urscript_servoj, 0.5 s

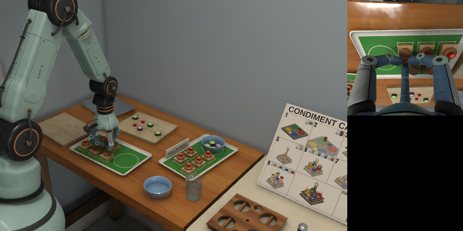R joints -2 15 131 -1 24 -57, 330 12 852, 0 0 -100, 51 86 0, 10, tips 0 -15 131, 13 7 132, -8 5 132. Torso joints 236. Base. Camera -535 -900 1663, 72 51 -48, 59 -81 3
servoj([-0.0334, 0.2627, 2.2944, -0.0151, 0.4231, -0.9878])
rq_move(237)
set_thumb([0.000, -0.015, 0.131])
set_index([0.013, 0.007, 0.132])
set_middle([-0.008, 0.005, 0.132])
set_torso([0.236])
set_base([0.000, 0.000, 0.0000])

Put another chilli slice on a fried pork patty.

servoj([-0.0328, 0.3304, 2.2918, -0.0178, 0.3566, -0.9857])
rq_move(255)
set_thumb([0.000, -0.013, 0.130])
set_index([0.009, 0.005, 0.130])
set_middle([-0.005, 0.004, 0.130])
